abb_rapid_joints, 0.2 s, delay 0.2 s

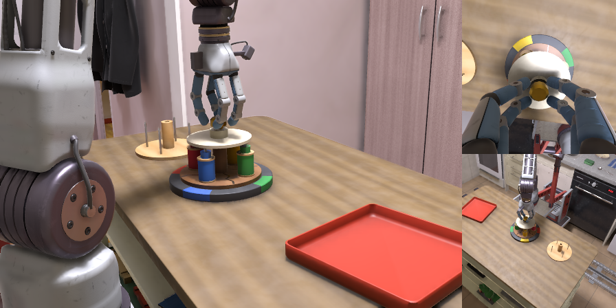R joints -35 6 113 0 60 114, 666 248 138, 0 1 -100, 19 -98 -1, 26, tips 18 -21 146, 18 21 147, -18 21 146, -18 -21 146. Torso joints 323. Base. Camera 251 -664 373, 42 86 -30, 89 -44 -4
MoveAbsJ [-34.6,6.5,113.2,0.2,60.0,113.7], vmax, fine, tool0;
g_MoveTo 25.7;
Set_thumb [18.3,-20.9,146.4];
Set_index [18.4,20.8,146.6];
Set_middle [-18.4,20.6,146.1];
Set_ring [-18.4,-20.9,146.4];
Set_torso [323.5];
Set_base [0.0,0.0,0.0];

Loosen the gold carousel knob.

MoveAbsJ [-34.6,6.4,113.3,0.3,59.8,161.4], vmax, fine, tool0;
g_MoveTo 18.8;
Set_thumb [18.3,-16.4,146.3];
Set_index [18.4,16.8,146.6];
Set_middle [-18.4,17.1,146.1];
Set_ring [-18.4,-16.4,146.4];
